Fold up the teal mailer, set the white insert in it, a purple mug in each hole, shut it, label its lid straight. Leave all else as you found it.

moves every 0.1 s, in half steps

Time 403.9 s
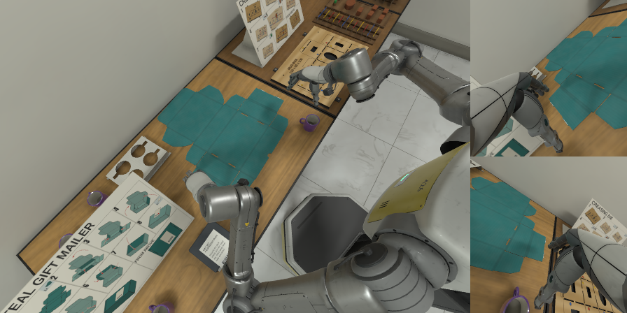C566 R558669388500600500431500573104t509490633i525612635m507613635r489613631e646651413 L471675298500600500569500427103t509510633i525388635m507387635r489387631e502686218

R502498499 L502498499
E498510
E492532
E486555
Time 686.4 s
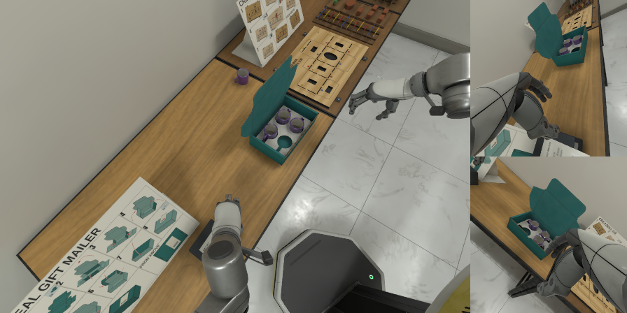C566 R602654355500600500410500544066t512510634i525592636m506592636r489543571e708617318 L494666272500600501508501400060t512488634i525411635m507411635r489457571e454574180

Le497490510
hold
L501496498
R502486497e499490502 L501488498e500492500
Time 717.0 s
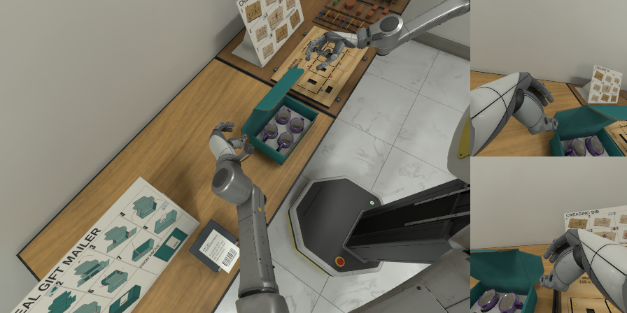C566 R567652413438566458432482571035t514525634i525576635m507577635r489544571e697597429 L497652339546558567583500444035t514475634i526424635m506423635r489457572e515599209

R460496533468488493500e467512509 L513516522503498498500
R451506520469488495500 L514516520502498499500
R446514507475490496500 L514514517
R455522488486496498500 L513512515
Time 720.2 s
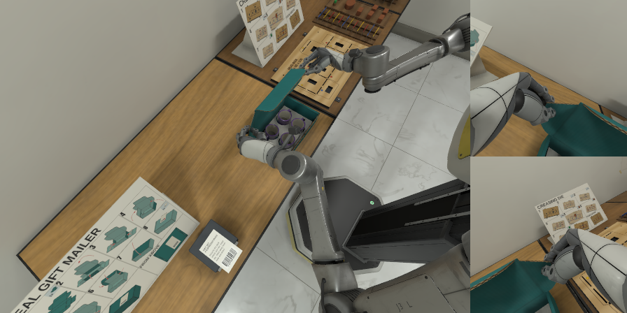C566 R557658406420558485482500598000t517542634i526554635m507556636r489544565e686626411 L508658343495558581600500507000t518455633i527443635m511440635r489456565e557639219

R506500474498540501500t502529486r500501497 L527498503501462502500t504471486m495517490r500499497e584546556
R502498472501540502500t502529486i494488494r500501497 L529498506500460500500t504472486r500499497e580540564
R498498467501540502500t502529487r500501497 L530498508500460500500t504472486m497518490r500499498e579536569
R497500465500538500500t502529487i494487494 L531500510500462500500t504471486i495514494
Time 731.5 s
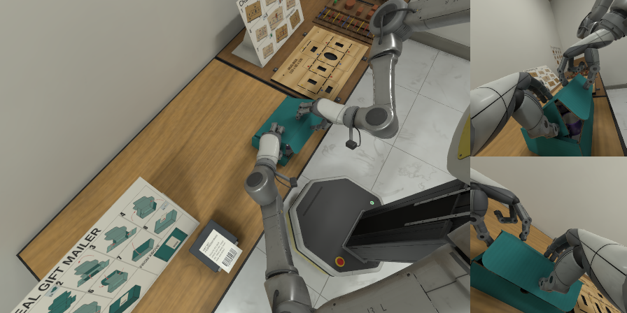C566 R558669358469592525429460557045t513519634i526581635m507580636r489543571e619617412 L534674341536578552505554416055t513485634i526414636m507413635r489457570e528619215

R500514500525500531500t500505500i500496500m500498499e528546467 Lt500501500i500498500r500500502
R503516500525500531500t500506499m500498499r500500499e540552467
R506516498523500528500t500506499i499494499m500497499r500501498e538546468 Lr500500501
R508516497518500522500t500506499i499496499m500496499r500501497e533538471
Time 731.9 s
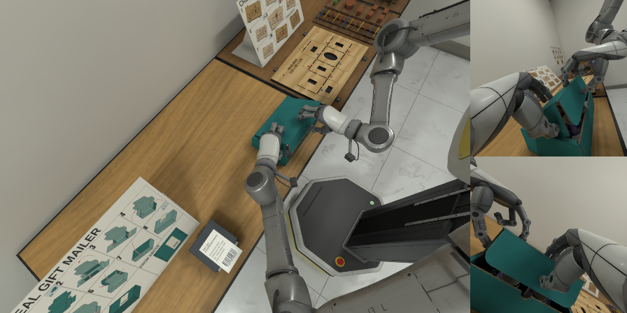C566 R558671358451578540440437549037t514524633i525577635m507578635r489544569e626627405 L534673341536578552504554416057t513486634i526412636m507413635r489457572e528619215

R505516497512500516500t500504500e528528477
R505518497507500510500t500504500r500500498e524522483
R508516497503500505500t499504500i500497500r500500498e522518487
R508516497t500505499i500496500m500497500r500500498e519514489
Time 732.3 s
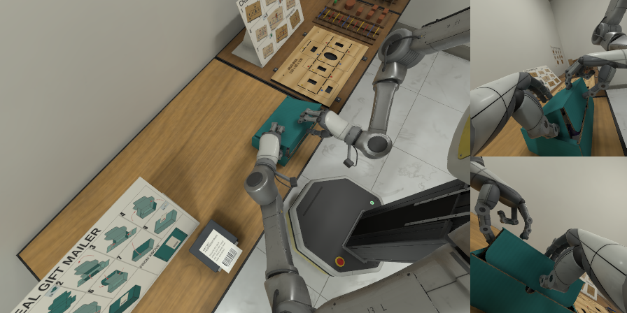C566 R559674357447573543444431546036t514524634i525576635m507577634r489544567e631632401 L534674341536578552505554416057t513486634i526412636m507413635r489457572e528619215

R508514497t500505499r500501497e520512490
R508514497t499503500i500497500e520512490
Rt499502500i500498500m500498500e512508496
Rt499500500m500499500r500500501
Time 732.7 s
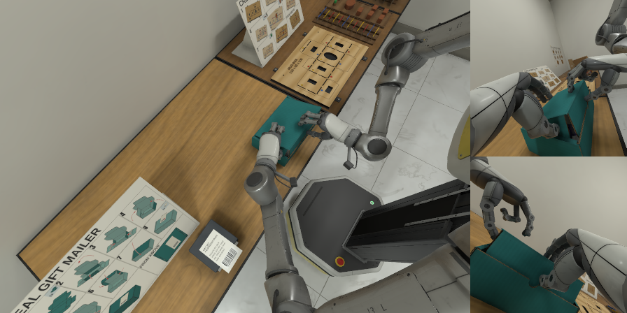C566 R559677356446572543444431546035t514525634i526576636m507576635r489545564e635635399 L534674341536578552505554416057t513486634i526412636m507413635r489457572e528619215

Rt499499500i500499500r500499502
Rt499499500r500499503
R503500500498500497500t499500500m499500500 L499496498t500498500i500502500m500502500
R505498497490500485500i500499500m500499500r500500499e526506501 L493488490t501495500i500505500m500505500
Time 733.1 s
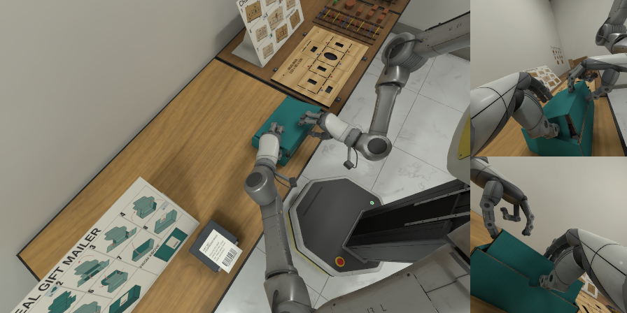C566 R559677356448574542442433547037t514524634i526576636m507577635r489544567e635635399 L533673340536578552505554416055t513485634i526414636m507414635r489457572e528619215

R508498494480500475500i500501500m501500500r500501498e550514498 L485478479t501491500i500508500m500508500
R511502495476500473500t500499500m501500500e552514497 L478472466t501495500i500505500m500505500
R511508495475500471500m500501500 L474468460t501496500i500506500m500505500
R508514494474498470500t500498500i500500499 L468470449t501497500m500504500
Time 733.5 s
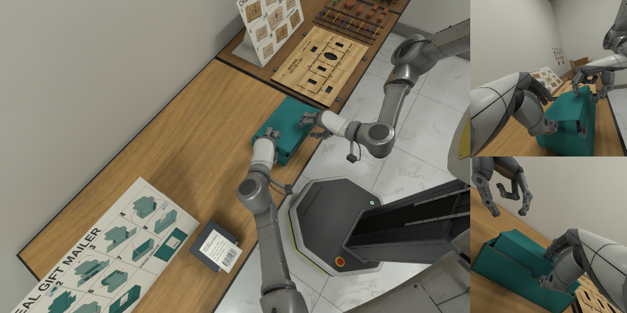C566 R562679355467590527430457557040t514523634i526578636m508580636r489545565e644637399 L528667332536578552505554416040t514478634i526422636m507422635r489457572e526613209

R507518495474498470500t499497500i500503500m499501499 L465474441t501497500i500503500
R506516498476500470500t499495500i500507500m500504499r500499502 L472480447t500497500i500503500
R503514500477500472500i500505500m499503499r500499504e494494509 L481486460t501491499i499505499m500504499r500500497
R501512502484500482500r500499504e491494509 L491492477t500501500i500500499m499500500r500500499
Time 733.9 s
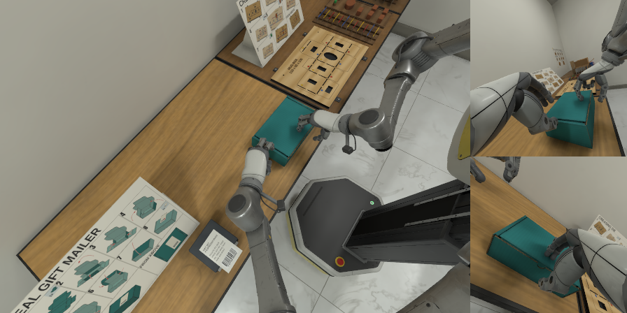C566 R563683354487599511423483562049t513518634i526584635m507584635r489544568e645636401 L522663322536578552505554416029t515471634i525427635m507426635r489457570e526606201

R501510502491500491500r500499503e495496503 Lt500502500i500498500m500499500r500500501
R503512500r500500502
R503512500r500500502
hold
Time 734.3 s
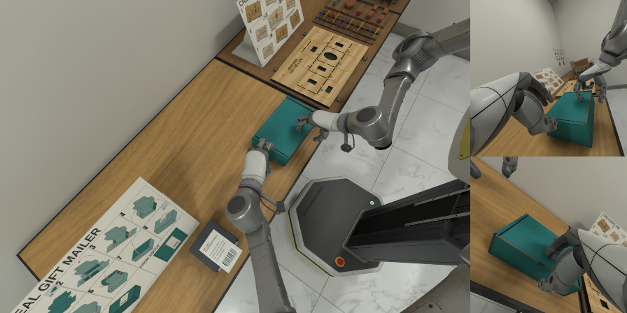C566 R563684353488599509423485562050t513518634i526584635m506585634r489544571e645636401 L522663322536578552505554416035t514475634i525424635m507424635r489457572e526605201

R503512500 L501500502
Ri500499500m501499501
hold
Ri500499501
Rm501499502
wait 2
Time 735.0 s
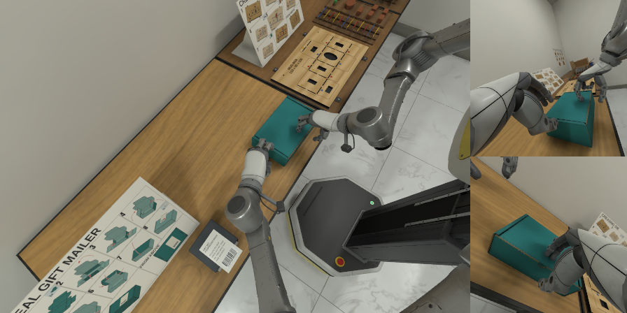C566 R563683354487599510423484562049t513518634i526583636m507584635r489544571e645636401 L522663322536578552505554416035t514475634i525424635m507424635r489457572e526605201

hold
L501498502
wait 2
R503492500t500502500i500497500m500498501 L500500483492500506500
R504470502t501505500i500494499m500495500 L499500464484502512500
R514446512498494497500i500494499m500494499e500480527 L500498451480504517500
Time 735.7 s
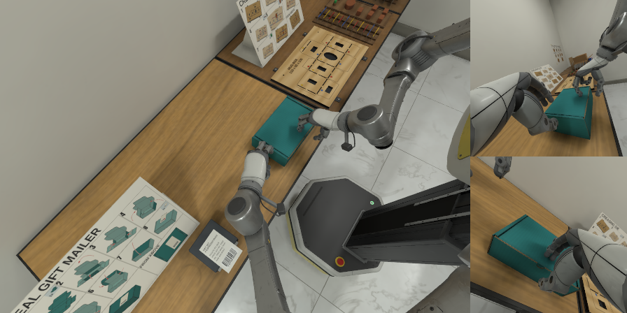C566 R563681354489599509423486562045t514520634i526580635m507582636r489544571e645636401 L521664318533582547502549413035t514475634i525424635m507424635r489457572e525601198

R530438525500486497500t501504500i500496500m500495499e513464552 L500500441475504520500
R547456545500476497500t500499500i500501500m500499500e542448576 L500500438472504520500
R559480561499468496500t500507499i500497500m500497499r500500499e568430592 L499500440472504520500
R566490568498466494500t500501500i500499500m500499500r501500500e582414594 L499502440473504521500
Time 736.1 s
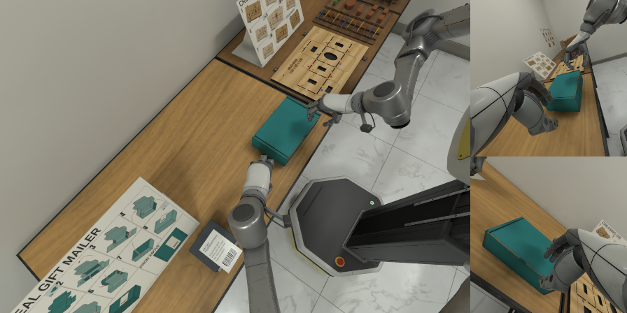C566 R572672363490599507413488548037t514524634i526577635m507577635r489544571e653625417 L520665304521593529494531405035t514475634i525424635m507424635r489457572e520583194

R566492568498466494500t500501500e586404586 L499502440473504521500
R568492567499464496500t500508498i499496499m500496499r500500498e587392578 L499502437472504520500
R566492568498464497500t500500501i500501500m500500501r499500500e586384566 L497502438474504519500
R566492568497464495500t500502500i500499500m500499500e583380551 L499502447477504516500
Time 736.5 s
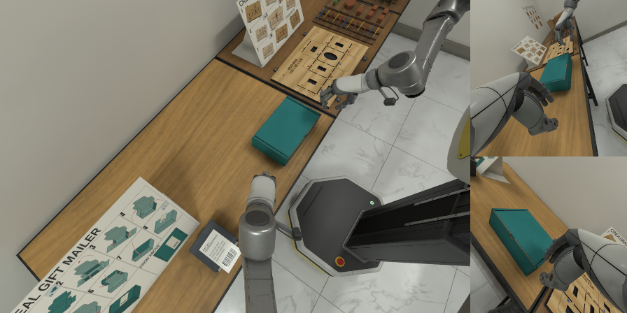C566 R586670377492600505403491523029t515529633i525574635m507574635r489544570e672603434 L519666290506599509488510401035t514475634i525424635m507424635r489457572e515565194

R566494568498466494500t499496501i500502501m500502501e581382538 L500502458482504513500
R566494568498466494500e576384527 L499500474489502508500
R566492568498464497500i500501500e566390514
R566492568498464497500
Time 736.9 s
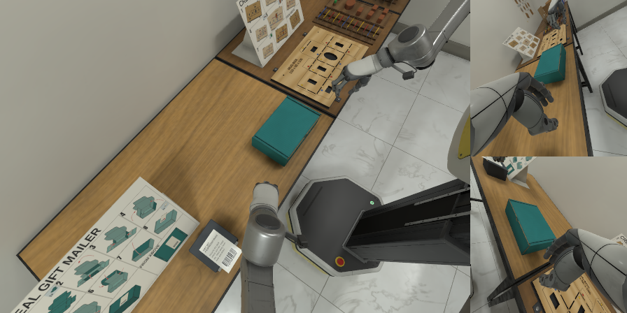C566 R600668392495600502400495497034t514526634i525576636m507576635r489544571e688578440 L518666283499600501486500401035t514475634i525424635m507424635r489457572e512557197

R568494567498466494500
R565494567498466494500
R562494564498466494500
R552494552499472496500
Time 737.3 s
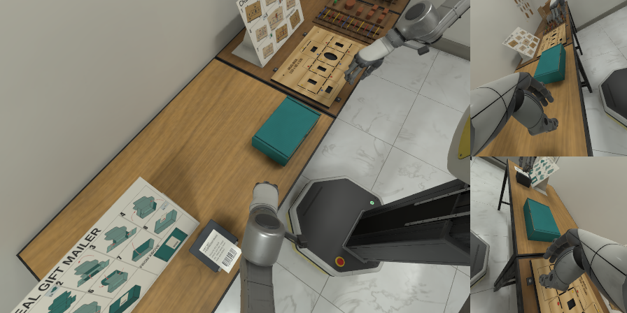C566 R613667406499600501404499471034t514525634i525576635m507576635r489544571e698560439 L518666283500600500486500401035t514475634i525424635m507424635r489457572e511557197

R538496539498480497500
R521500522499490498500
R509500509
hold
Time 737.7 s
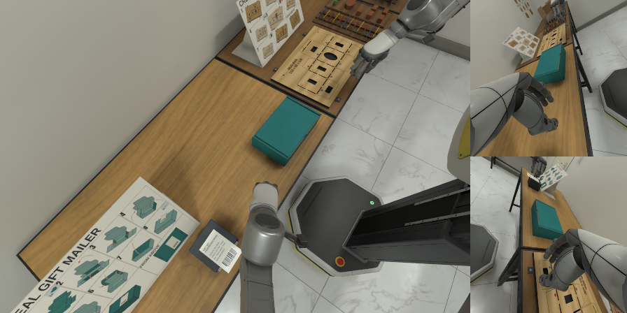C566 R618666412499600500407499462034t514525634i525576635m507576635r489544571e701556438 L518666283500600500486500401035t514475634i525424635m507424635r489457572e511557197

hold
hold
hold
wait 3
B499497501
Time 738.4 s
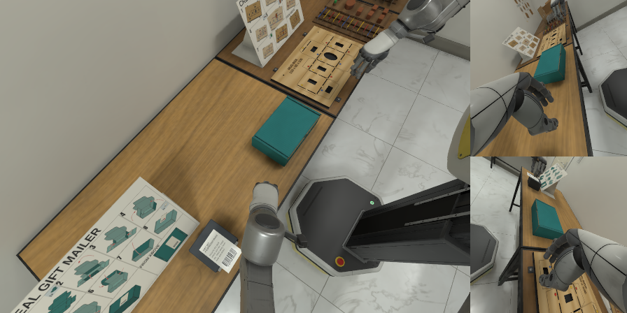C566 R618666412500600500407500463034t514525634i525576635m507576635r489544571e701556438 L518667283500600500486500401035t514475634i525424635m507424635r489457572e511557197

B497488503
L503498498 B493475505
B490463508
B487453510
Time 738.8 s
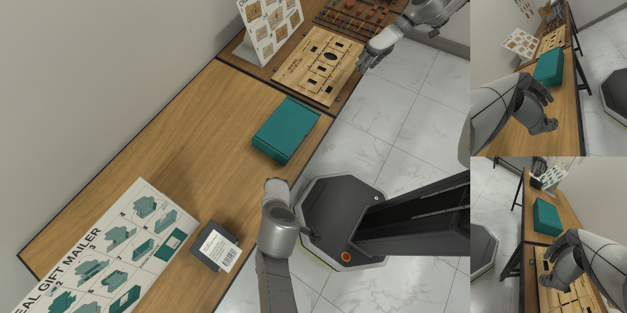C566 R626666419500600500408500461034t514525634i525576635m507576635r489544571e707556445 L528667288500600501488501401035t514475634i525424635m507424635r489457572e521557201

B485445512
B484442513
L500500500 B485441513
B485444512
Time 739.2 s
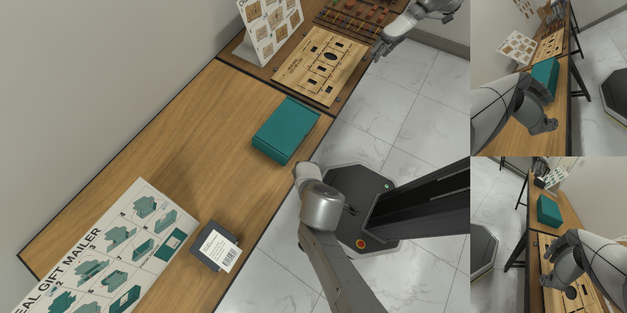C566 R643666435500600500410500457034t514525634i525576635m507576635r489544571e721556463 L550666301500600500492500400035t514475634i525424635m507424635r489457572e545557212

B487450511
B489460509
B492471507
B495483504
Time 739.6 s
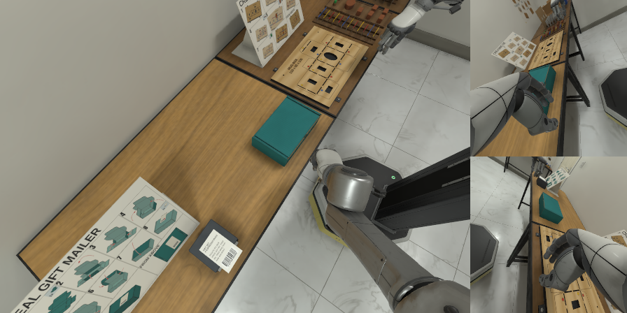C566 R652667445499600500411499455034t514525634i525576635m507576635r489544571e731556477 L563666309499600500495500400035t514475634i525424635m507424635r489457572e562557221

hold
hold
hold
hold
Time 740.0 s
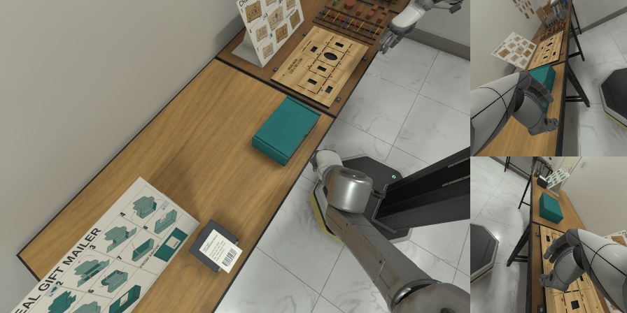C566 R652666445500600500411500455034t514525634i525576635m507576635r489544571e732556478 L563667308500600500495500400035t514475634i525424635m507424635r489457572e564557222

R505500501500500500500
hold
hold
hold
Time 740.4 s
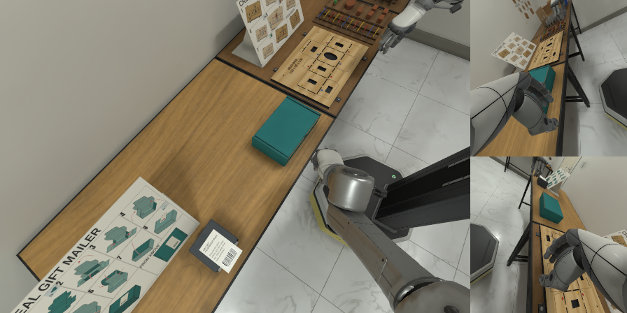C566 R652666445500600500411500455034t514525634i525576635m507576635r489544571e732556478 L563666308500600500495500400035t514475634i525424635m507424635r489457572e564557222

L493500484505496501500t500499500i500501500m500501500
L485502471509490504500t500498500
L484502461510488506500t500500501m500500501
L481500460511488507500t500499500m499500500
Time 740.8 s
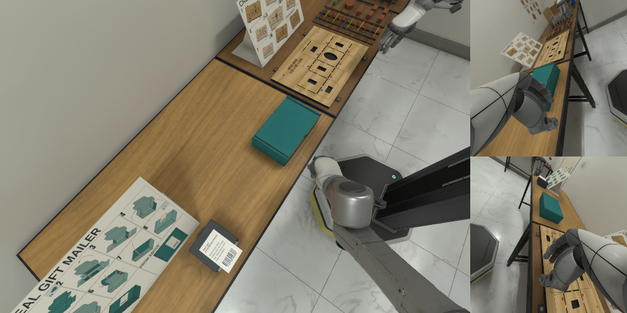C566 R652666445500600500411500455034t514525634i525576635m507576635r489544571e732556478 L560667303497600506501506400033t514474634i525425635m507424635r489457572e573562213

L478502459513486506500t501490498i500505499m500505499r500500498
L478504459513486506500t500498500i500502500m500502500r500500499
L476504456512486509500t500494499i500502500m500503500
L467504441518480510500t499504501i500499501m500499501r500500501
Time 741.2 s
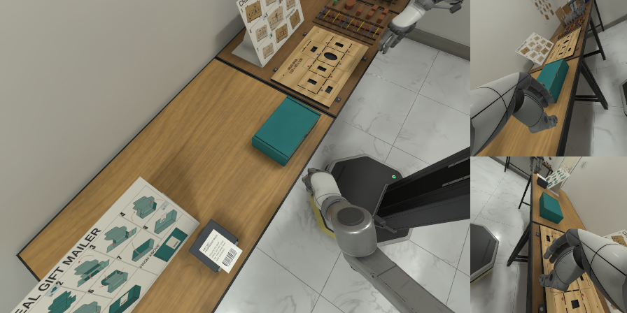C566 R652666445500600500411500455034t514525634i525576635m507576635r489544571e732556478 L554667294491598516511517402024t515468634i525427635m507428635r489457570e590570203

L460504424523474512500i500499500m500499500
L456506414524472513500
L456508414523472515500
L455508417523472515500
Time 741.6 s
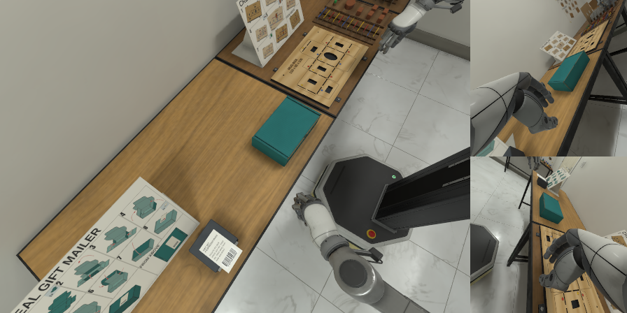C566 R652666445500600500411500455034t514525634i525576635m507576635r489544571e732556478 L544668277478593530527535411030t515472634i525426635m507426635r489457571e616585196

L454508418524470513500
L455510420524470513500
L458508421524472513500
L458508421524472513500
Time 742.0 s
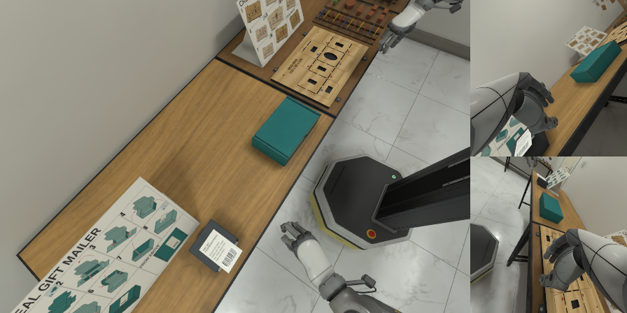C566 R652666445500600500411500455034t514525634i525576635m507576635r489544571e732556478 L533669259463583541541554426030t515472634i525426635m507426635r489456571e632600200

L456508422524472513500
L456508422524472513500
L455510424524472513500
L454510427524472513500
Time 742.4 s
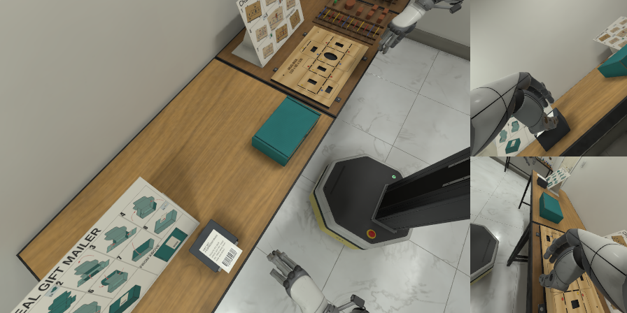C566 R652666445500600500411500455034t514525634i525576635m507576635r489544571e732556478 L523670242446571546547570447030t515472634i525426635m507426635r489456571e636613207

L452514431523472512500
L444526449520476509500
L439538476516482507500
L441542502508488505500
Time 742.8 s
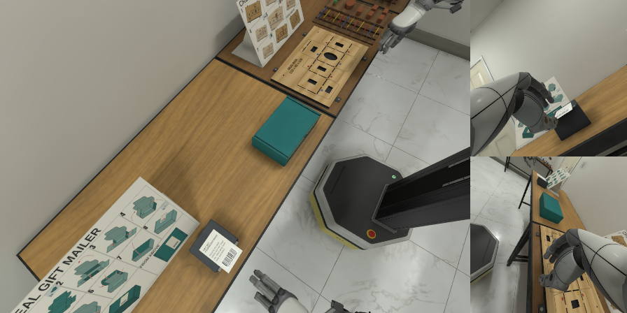C566 R652666445500600500411500455034t514525634i525576635m507576635r489544571e732556478 L510676233435560546549580465030t515472634i525426635m507426635r489456571e626623217

L451544522
L459538529500498500500
L468528524
L484516512
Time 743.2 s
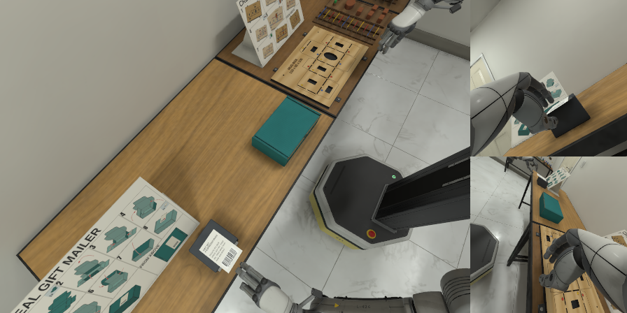C566 R652666445500600500411500455034t514525634i525576635m507576635r489544571e732556478 L502684238434560546549580466030t515472634i525426635m507426635r489456571e614629227

L498504504
hold
hold
L490500506
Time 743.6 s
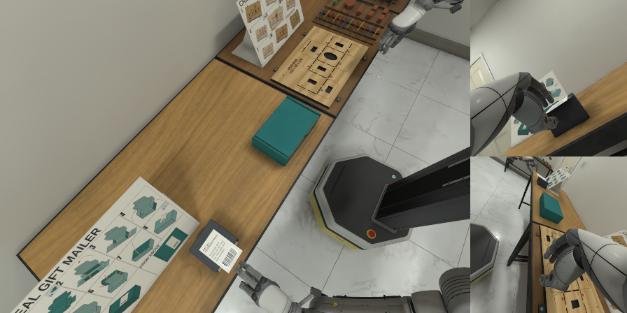C566 R652666445500600500411500455034t514525634i525576635m507576635r489544571e732556478 L501684238434560545549580466030t515472634i525426635m507426635r489456571e613629227

L479502515
L474502518
L474502518
L475502517
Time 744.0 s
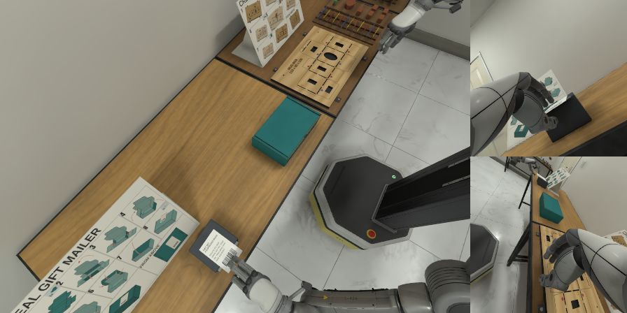C566 R652666445500600500411500455034t514525634i525576635m507576635r489544571e732556478 L495685242434560545549580466030t515472634i525426635m507426635r489456571e608630231

L479500515
L487500510
hold
hold
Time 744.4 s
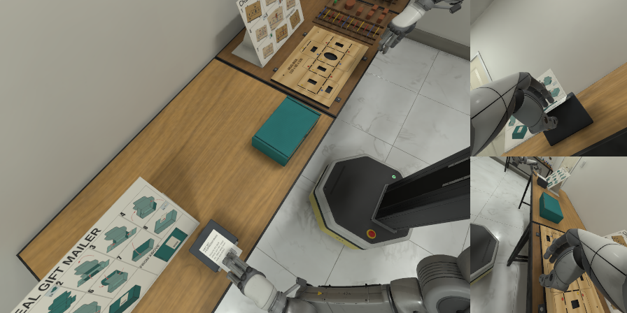C566 R652666445500600500411500455034t514525634i525576635m507576635r489544571e732556478 L493685244434560545549580466030t515472634i525426635m507426635r489456571e604630233

hold
R485498490500498500500 Lt501496500i500503500m500503500
R463498480500494500500 Lt501494500i500504500m500505500
R439498468500492500500 Li500504500
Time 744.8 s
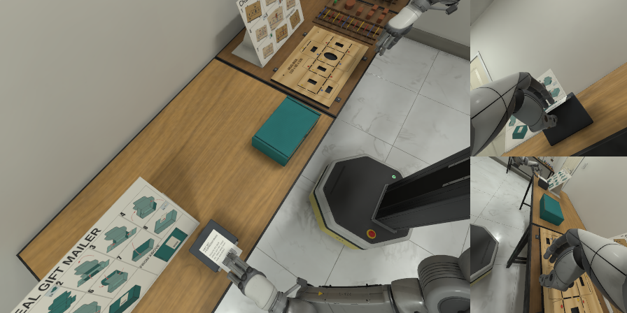C566 R647666442500600500412500452034t514525634i525576635m507576635r489544571e727556479 L493685244434560545549580466022t515468634i525430635m507430635r489456571e604630233

R424496459500490500500 Lt501495500i500504500m500505500
R417494454500488500500 L502498499501500502500t501496500i500504500m500505500
R411494453500488500500 Lt501496500i500504500m500505500
R410494451500488500500 Lt501496500i500504500m500505500
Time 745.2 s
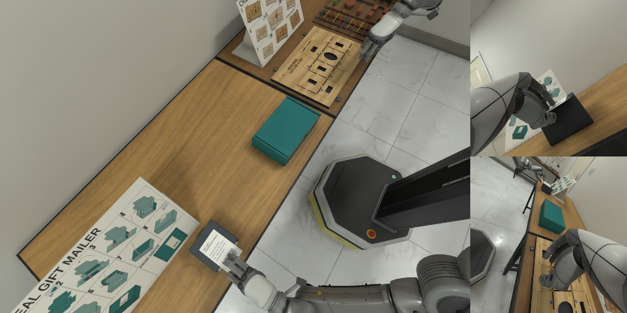C566 R627666432500600500417500445034t514525634i525576635m507576635r489544571e704558484 L493685244434559545549580466011t516463634i526434635m507436635r489456571e604630233

R411494453500488500500 Lt501496500i500504500m500505500
R411494453501488502500 Lt501496500i500505500m500505500
R410494451501490502500 Lt501496500i500505500m500500499
R411496453501490502500 Lt500497500i500505500m500500499
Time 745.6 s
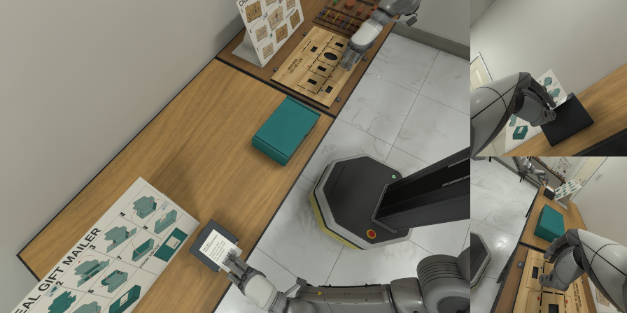C566 R607665421500600500422500438034t514525634i525576635m507576635r489544571e679558482 L493685244433559545549580466004t517459635i526439636m507438635r489456571e605630233

R418496456500488500500 Lt500497499i500501499m500503499
R449494472 Lt501491497i499504498m500506498r500500498e498492492
L501498502t501485495i498507497m499509497r500500497e494482478
Lt501486495r500500497e488474472
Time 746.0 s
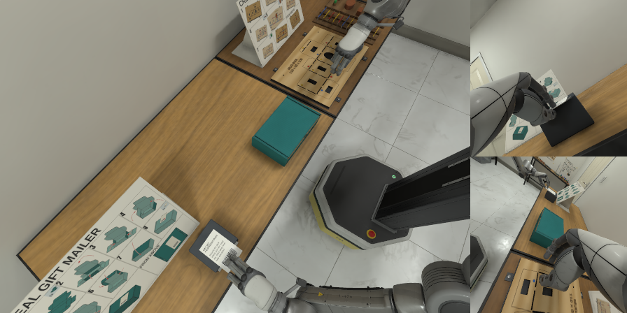C566 R598665416501600500424501435034t514525634i525576635m507576635r489544571e664557478 L493685244433559546548581467001t517457634i526440635m507438636r489456569e605628230

Lt501486494i498507497m499509496r500500497e485470471
Lt501487495i498508497m499510496r500500497e484468472
R500500500 Lt500488495m500510495r500500497e480466475
Lt500488495r500499497e477464477
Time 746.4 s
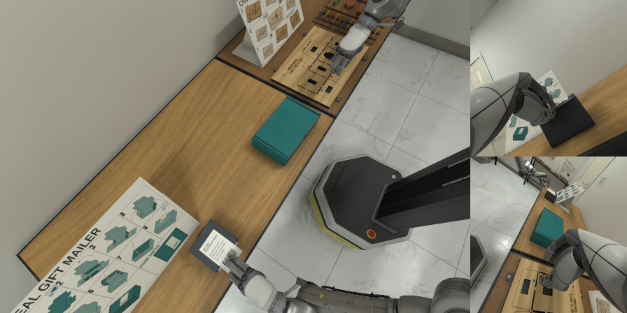C566 R598665416500600500424500435034t514525634i525576635m507576635r489544571e664558479 L493684244433558546548581467000t518455633i525440635m507439635r489456565e601621224

Lt500488495r500499497e472462480
Lt500488496r500499497e466462483
R473498486501496502500 L510492497t500488496
R436496466500490500500 L519478489t500488496r500499498e508462463
